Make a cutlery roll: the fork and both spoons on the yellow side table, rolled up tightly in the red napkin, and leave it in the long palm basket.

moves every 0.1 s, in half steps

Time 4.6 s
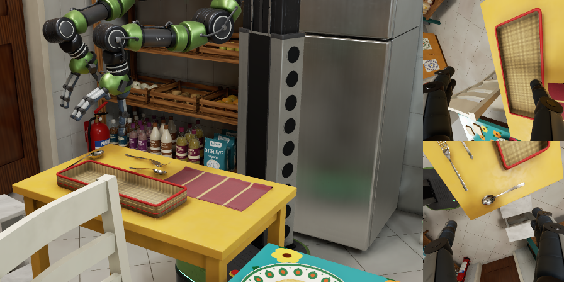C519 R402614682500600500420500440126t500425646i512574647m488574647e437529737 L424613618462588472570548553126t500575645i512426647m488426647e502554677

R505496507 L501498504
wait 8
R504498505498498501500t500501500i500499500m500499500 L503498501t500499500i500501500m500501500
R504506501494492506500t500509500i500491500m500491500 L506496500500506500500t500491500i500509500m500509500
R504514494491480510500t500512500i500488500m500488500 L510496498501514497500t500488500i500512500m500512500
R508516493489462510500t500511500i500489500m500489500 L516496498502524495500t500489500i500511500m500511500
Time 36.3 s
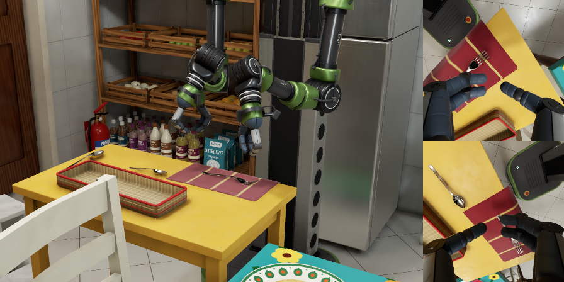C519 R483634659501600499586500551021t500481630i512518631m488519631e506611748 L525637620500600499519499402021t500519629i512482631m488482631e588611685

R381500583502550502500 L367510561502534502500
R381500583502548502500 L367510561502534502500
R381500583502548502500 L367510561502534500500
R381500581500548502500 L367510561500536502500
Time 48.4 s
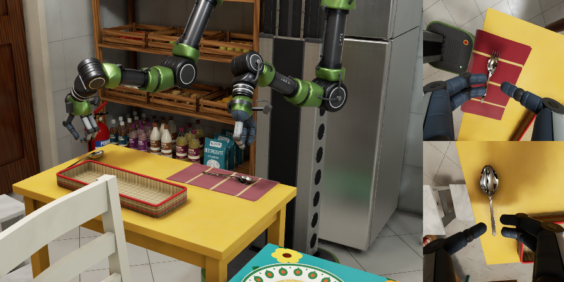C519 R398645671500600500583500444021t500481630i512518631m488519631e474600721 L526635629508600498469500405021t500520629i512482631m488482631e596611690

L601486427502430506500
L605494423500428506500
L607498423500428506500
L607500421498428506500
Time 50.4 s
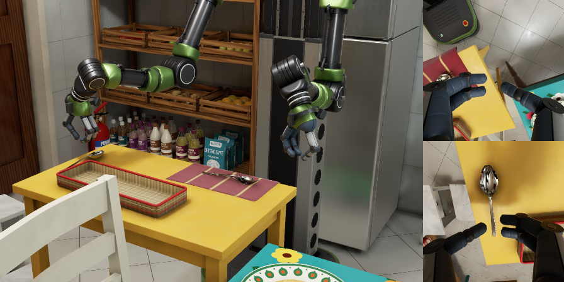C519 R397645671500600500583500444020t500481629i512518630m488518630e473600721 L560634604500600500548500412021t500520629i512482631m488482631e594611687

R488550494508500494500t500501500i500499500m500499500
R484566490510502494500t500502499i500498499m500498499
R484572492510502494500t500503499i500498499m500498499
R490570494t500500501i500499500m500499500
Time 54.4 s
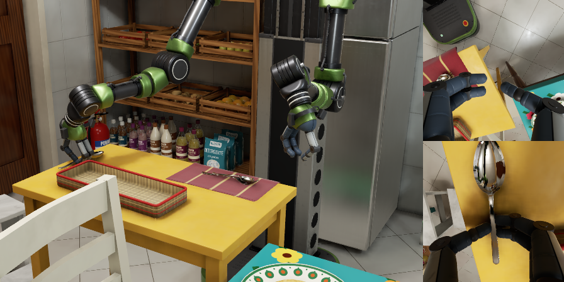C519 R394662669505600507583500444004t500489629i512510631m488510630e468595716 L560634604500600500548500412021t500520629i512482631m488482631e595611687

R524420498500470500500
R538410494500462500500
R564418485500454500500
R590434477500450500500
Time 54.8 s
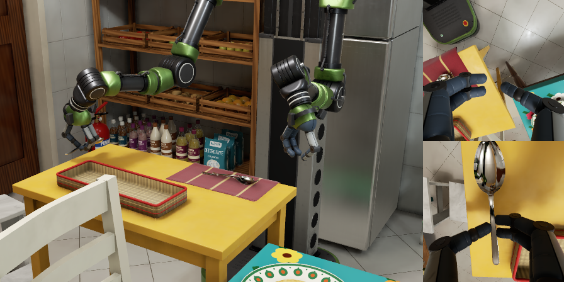C519 R398651668503600507590500457004t500489629i512510631m488510630e474599719 L560634604500600500548500412021t500520629i512482631m488482631e595611687

R614460473500450500500
R628478469500450500500
R636492467500452498500
R640498467502452498500
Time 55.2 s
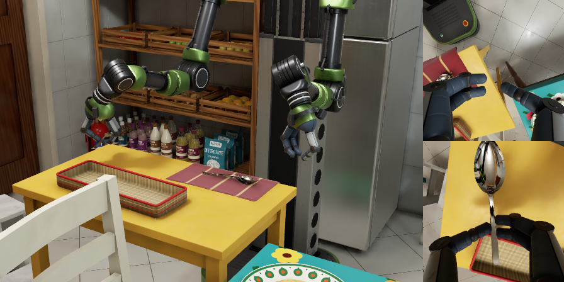C519 R418644663500600508599501488004t500489629i512510631m488510630e486605725 L560634604500600501548500412021t500520629i512482631m488482631e594611687

R640500467500454498500
R640500467500454500500
R640498467500454500500
R640498467500452500500
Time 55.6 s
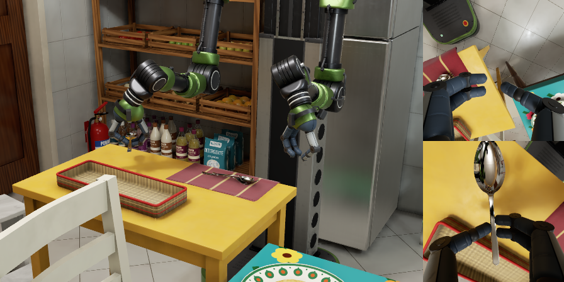C519 R438644658498600509599501511004t500489629i512510631m488510630e496608731 L560634604500600501548500412021t500520629i512482631m488482631e594611686

R640498467500452498500
R638500467500452498500
R638500467500454498500
R638500467500454498500
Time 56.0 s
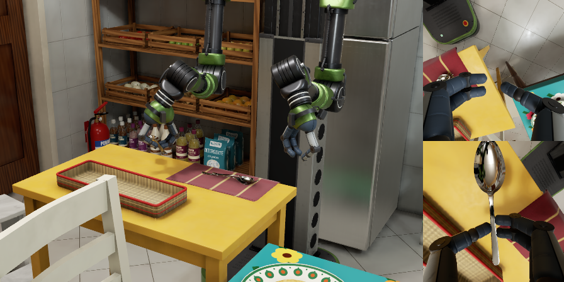C519 R461644652496600508593501537004t500489629i512510631m488510630e502610736 L560634604500600501548500412021t500520629i512482631m488482631e594611686

R640498467500454498500
R640498467500454498500
R640498467500454498500
R640498467500452498500
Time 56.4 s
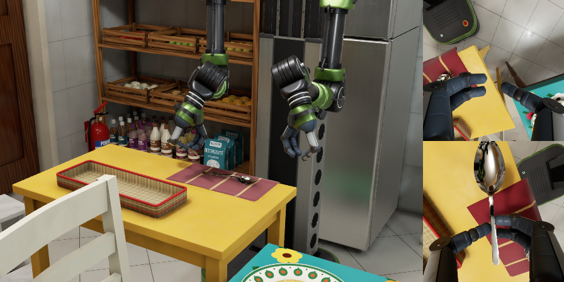C519 R483644646494600507580500559004t500489629i512510631m488510630e506610736 L560634604500600501548500412021t500520629i512482631m488482631e594611686

R638498467500452498500
R636498467498454498500i500495497m500497499
R616500473498460498500
R592500479498470498500
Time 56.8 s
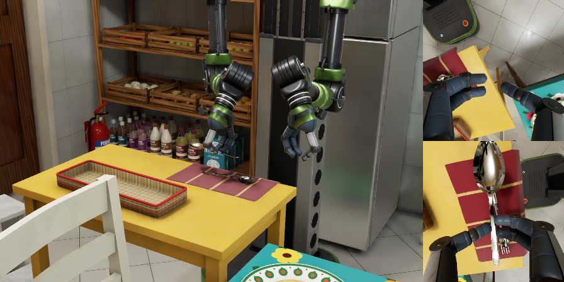C519 R505644641493600506562500578004t500489629i512510630m488510630e509610734 L560634604500600501548500412021t500520629i512482631m488482631e594611686

R556498489500482500500
R528498496
hold
hold
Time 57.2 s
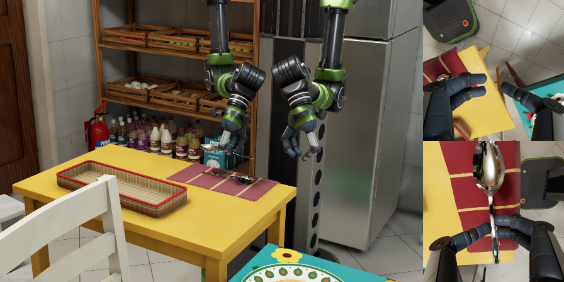C519 R515644638492600505553500585004t500489629i512509630m488510630e511609733 L560634604500600501548500412021t500520629i512482631m488482631e594611686

R500498502500500498500
hold
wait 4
R498500502
hold
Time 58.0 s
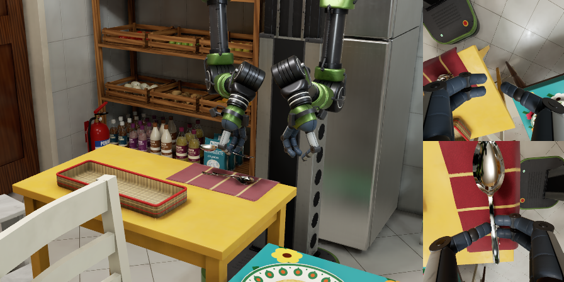C519 R515644638493600505553500585004t500489629i512509630m488510630e510609733 L560634604500600501548500412021t500520629i512482631m488482631e594611686

hold
hold
R500510502
R500524502
R500544502
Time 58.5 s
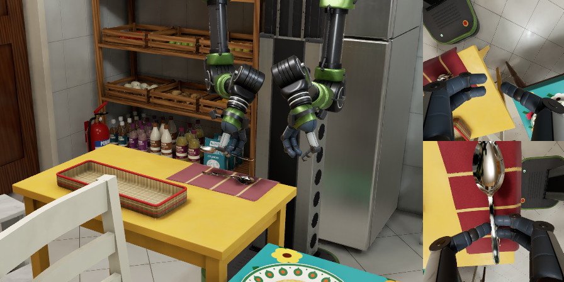C519 R515647638493600505553500585004t500489629i512509630m488510630e510609733 L560634604500600501548500412021t500520629i512482631m488482631e594611686

R498558504
R498560502
R500556502
R500544502
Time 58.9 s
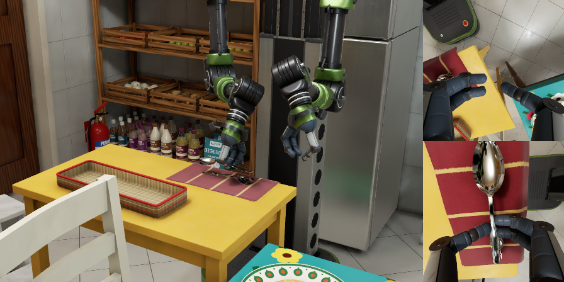C519 R514656638493600505553500585004t500489629i512509630m488510630e510610734 L560634604500600501548500412021t500520629i512482631m488482631e594611686

R500536502
R500528502
R500520502
hold
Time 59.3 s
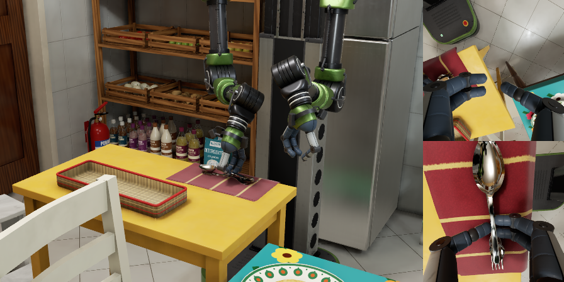C519 R514661638493600505553500585004t500489629i512509630m488510630e510610735 L560634604500600501548500412021t500520629i512482631m488482631e594611686

R500504502
hold
hold
Rt500502499i500497498m500498499
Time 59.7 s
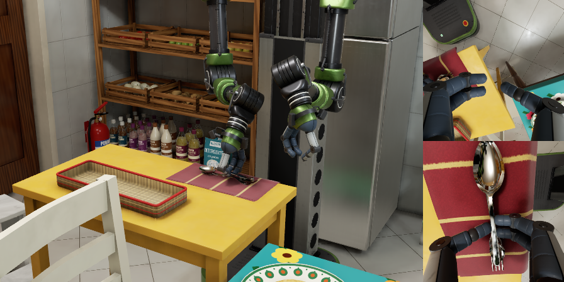C519 R514661638493600505553500585004t500489629i512509630m488510630e510610735 L560634604500600501548500412021t500520629i512482631m488482631e594611686

Rt500499500i500500501m500499500
Rt500498500i500502500m500502500
Rt500497500i500503500m500503500
Rt500497500i500504500m500504500
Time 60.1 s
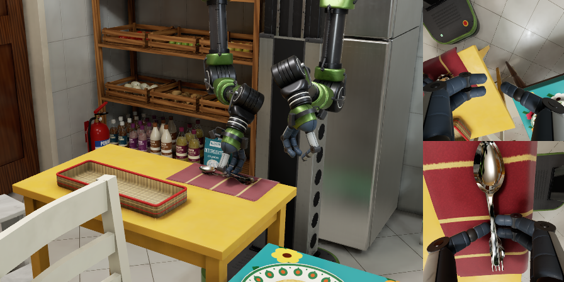C519 R514661638493600505553500585009t500486629i512512631m488512630e510610735 L560634604500600501548500412021t500520629i512482631m488482631e594611686

Rt500494500i500507500m500506500
hold
Rm500504500
Ri500502500
hold
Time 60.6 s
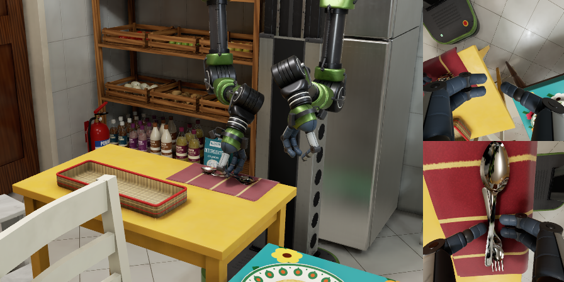C519 R514661638493600505553500585020t500481629i512518631m488518630e510610735 L560634604500600501548500412021t500520629i512482631m488482631e594611686

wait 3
R500496502
R500490502t500500501
R500478502
R500460502
R500444502
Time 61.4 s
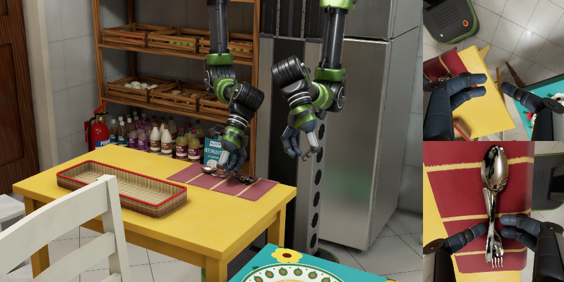C519 R514659638493600505553500585021t500481630i512518631m488518631e510610735 L560634604500600501548500412021t500520629i512482631m488482631e594611686

R500436502
R500438502
R500452502
hold
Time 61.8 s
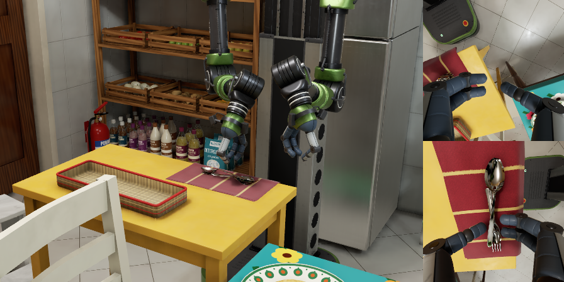C519 R514649638493600505553500585021t500481630i512518631m488518631e510609734 L560634604500600501548500412021t500520629i512482631m488482631e594611686

R500488502
hold
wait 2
Lt500502502i500498502m500498502
Lt500514512i500486511m500486511
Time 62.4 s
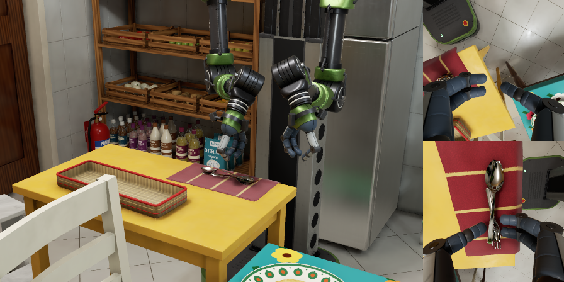C519 R514648638493600505553500585021t500481630i512518631m488518631e510609733 L560634604500600501548500412021t500520629i512482631m488482631e594611686

Lt500534518i500466518m500466518
Lt500546514i500457514m500457514
Lt500539504i500463505m500463505
hold
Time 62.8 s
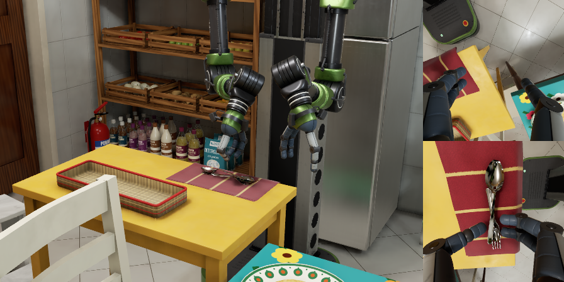C519 R514648638493600505553500585021t500481630i512518631m488518631e510609733 L560634604500600501548500412109t500564648i512439649m488439649e594611686

Lt500511498i500487498m500487498
hold
hold
Rt500497502i500502502m500502502
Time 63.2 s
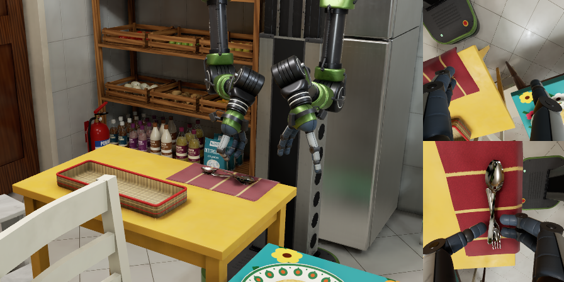C519 R514648638493600505553500585021t500481630i512518631m488518631e510609733 L560634604500600501548500412126t500576646i512426647m488426647e594611686

Rt500485511i500514511m500514511
Rt500465517i500534517m500534517
Rt500454513i500543514m500543514
Rt500461505i500537506m500537506
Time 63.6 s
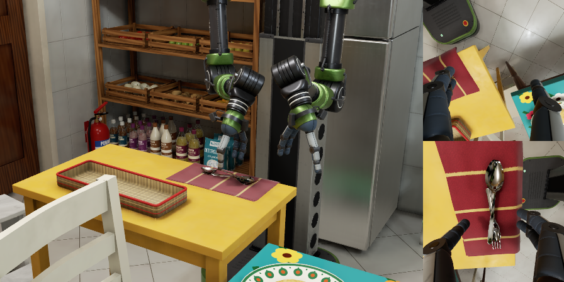C519 R514648638493600505553500585098t500441647i512556649m488556649e510609733 L560634604500600501548500412126t500576646i512426647m488426647e594611686

Ri500521500m500521500
Rt500490498i500513498m500513498
Ri500507498
hold
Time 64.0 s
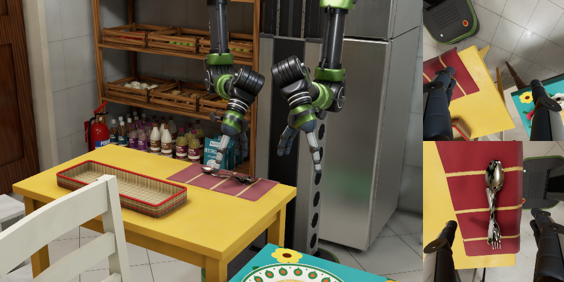C519 R514648638493600505553500585126t500426646i512572647m488573647e510609733 L560634604500600501548500412126t500576646i512426647m488426647e594611686

R496498506t500508500i500493499m500492499 L496500506498504500500t500491500i500508500m500509500
R486498510498504500500t500512500i500489500m500488500 L490504512498510500500t500488500i500512500m500512500
R472496518498510498500t500511500i500489500m500489500 L478510520500520500500t500489499i500511499m500511499
R456496526498514498500t500510499i500489499m500490499 L468516528500530500500t500490499i500510499m500510499
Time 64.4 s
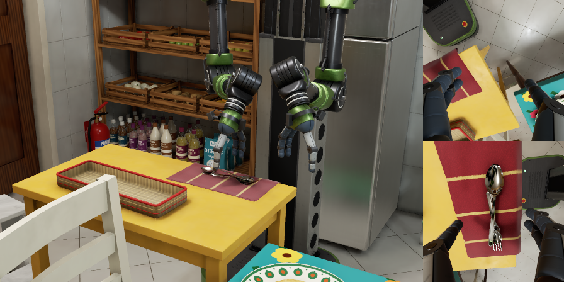C519 R512647640493600504556500583107t500437646i512562647m488561647e510610735 L558635605500600500543500410108t500563646i512439647m488439647e595611688

R446496535498518496500t500511500i500489500m500490500 L460522534500536500500t500489500i500511500m500511500
R440498537496520496500t500511500i500489500m500489500 L456524538500540500500t500488500i500512500m500512500
R438498539496522496500t500512500i500488500m500488500 L454524538500542502500t500488500i500512500m500512500
R438498539496520496500t500511500i500489500m500489500 L454524540500542502500t500489500i500512500m500512500
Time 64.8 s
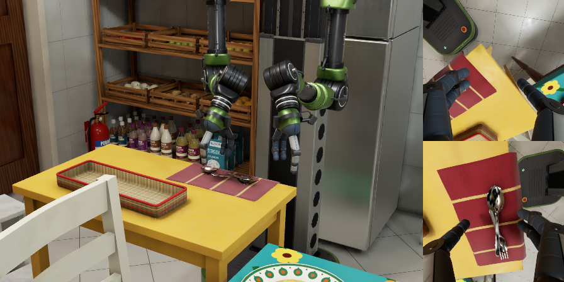C519 R503647645496600503565500576080t500451646i512547647m488548647e508611740 L551639611500600500521500402080t500549646i512452647m488453647e598611692

R440496537496520496500t500511500i500489500m500489500 L456524538500542502500t500488500i500512500m500512500
R440496537496520498500t500512500i500488500m500488500 L456524538500542500500t500488500i500512500m500512500
R440496537496522498500t500512500i500488500m500488500 L456526538500542500500t500488500i500512500m500512500
R438498537498520498500t500512500i500488500m500488500 L456526538500542500500t500488500i500512500m500512500
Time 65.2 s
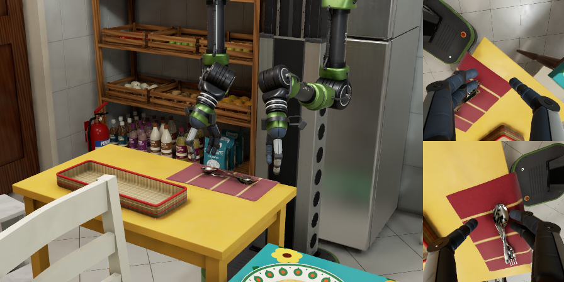C519 R493647651499600501573500568052t500465646i512534647m488534647e506611746 L544643617500600500498500400051t500535646i512466647m488467647e601611695

R444498535498518498500t500504499i500496499m500496499 L460522536500538502500t500493498i500506499m500506499
R454498528498516498500t500514497i500489498m500489498 L466518530500532502500t500497500i500502500m500502500
R468498520498512498500t500504499i500497499m500497499 L476512522500522502500t500494499i500505499m500505499
Rt500513497i500490498m500490498 Lt500484496i500512497m500512497
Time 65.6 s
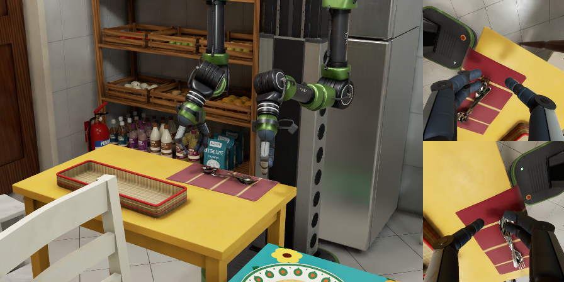C519 R485647655500600500579500562034t500475644i512526646m488526646e506611749 L539646621500600500481500402037t500527645i512473646m488473646e603611696

Rt500497501i500501501m500501501 Lt500497500i500503500m500503500
L500500502500502500500t500504501i500498501m500498501
hold
Rt500497501 Lm500497501
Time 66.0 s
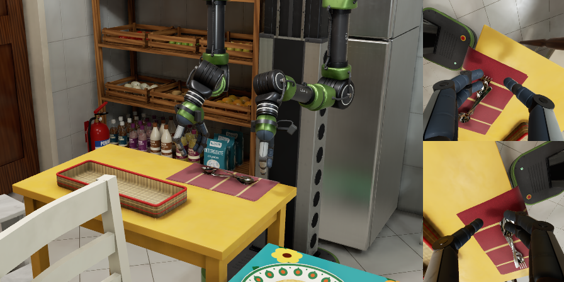C519 R485647655500600500579500561036t500473645i512526646m488526647e506611750 L538647622500600500479500402036t500527645i512474646m488474646e603611697

R502498504498500502500t500497500i500503500m500502500 L502498504498500500500t500503501i500497501m500497501
R506500510494498506500t500498500m500502500 L504500510492502504500i500498500
R512502520488496510500i500502500 L510502520486504506500i500498500m500498500
R520506532480494518500 L518506532474506512500t500501500
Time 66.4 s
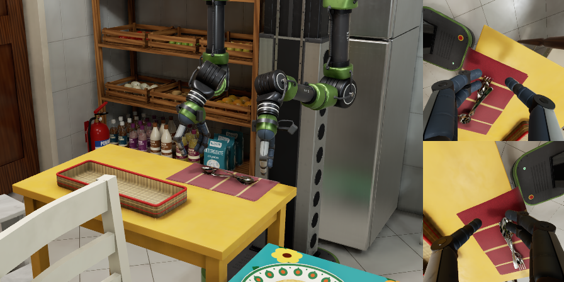C519 R486647657497600496578505562041t500471645i512529646m488528647e506611752 L539647623498600496478495403040t500529646i512472647m488472647e605611699

R526508544472492522500 L524508544466508516500
R531510550466490526500 L529510550460510518500
R531510552462488528500 L529510552458512520500
R531510552462486528500 L529510552458512520500
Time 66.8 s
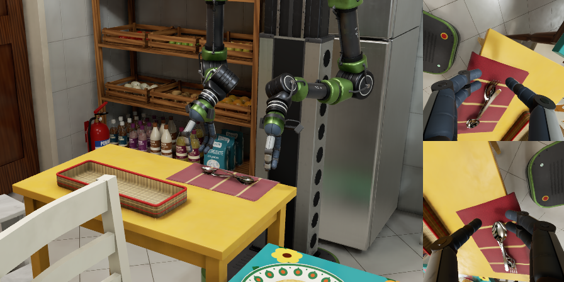C519 R490648664483596478572528563041t500471645i512529646m488528647e505610770 L543649630487596475475472407041t500530646i512471647m488471647e622606710

R531512550462486528500 L529510552460514520500
R531514548464484526500 L527512550460514520500
R528516544464486526500 L524514546460516520500
R524518538464486528500 L520518540458514520500
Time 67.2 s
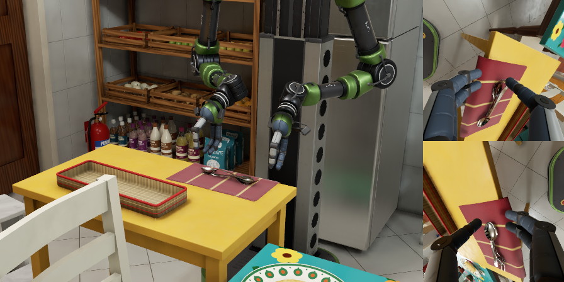C519 R495650671471586458561551561041t500471645i512529646m488528647e496605786 L547650637475586456472450418041t500530646i512471647m488471647e641598714

R520520532464486530500 L518522534458514518500
R514524524464486530500 L512524526456512518500
R510528518466488530500 L510528518456512516500
R508538514468488530500 L506536514458512516500
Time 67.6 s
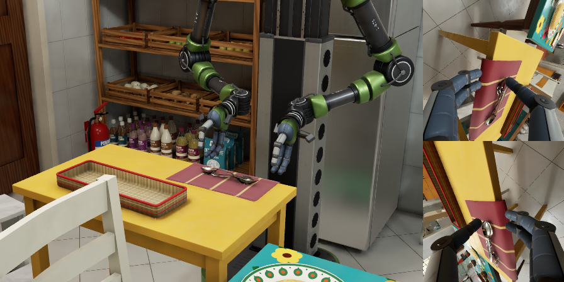C519 R497654675461570440547571553041t500471645i512529646m488528647e486602789 L550655641464570439473429435041t500530646i512471647m488471647e652593704

R508546510472490528500 L504544510462512514500
R504552504480490522500 L500550504470510510500
R500552498488494514500 L496550498480508504500
R492542488496496508500 L490542488
